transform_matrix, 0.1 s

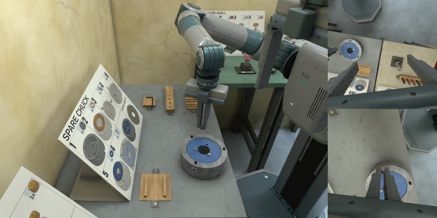R 517 -79 114, 0 0 -100, -72 69 0, 9. L 527 221 414, 0 0 -100, 0 100 0, 128. Base. Camera 846 473 648, -25 -76 -59, -95 32 0
right matrix: -0.692 -0.722 -0.005 0.517 -0.722 0.692 -0.002 -0.079 0.004 0.002 -1.000 0.114; gripper: 0.009
left matrix: -1.000 -0.001 -0.002 0.527 -0.001 1.000 0.001 0.221 0.002 0.001 -1.000 0.414; gripper: 0.128
base: 0.000 0.000 0.000

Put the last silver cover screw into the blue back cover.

right matrix: -0.460 -0.888 -0.003 0.521 -0.888 0.460 0.001 -0.031 0.001 0.003 -1.000 0.113; gripper: 0.000
